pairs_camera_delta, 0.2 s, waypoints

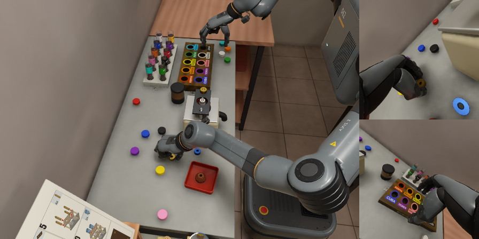R 148 -323 1116, 1 65 76, -99 -12 11, 73, tips 17 2 123, 28 91 125, 6 91 125, -13 40 67. L -30 129 968, 3 64 76, 93 26 -25, 31, tips 17 -23 124, 26 -71 125, 6 -70 124, -13 -40 66. Base. Camera 1642, -2 -65 -76

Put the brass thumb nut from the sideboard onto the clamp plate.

R: position x=+0 y=+0 z=+0 grip=+1 thumb thumb_x=+0 thumb_y=+0 thumb_z=+0 index index_x=+0 index_y=+1 index_z=+0 middle middle_x=+0 middle_y=+1 middle_z=+0 ring ring_x=+0 ring_y=+0 ring_z=+0 | L: position x=+0 y=+3 z=+3 rotation rx=+0.0 ry=-0.1 rz=+0.1 grip=+1 thumb thumb_x=+1 thumb_y=+0 thumb_z=+0 index index_x=+0 index_y=+0 index_z=+0 middle middle_x=+0 middle_y=+0 middle_z=+0 ring ring_x=+0 ring_y=+0 ring_z=+0 | base forward=+0 left=+0 turn_left=+0.0
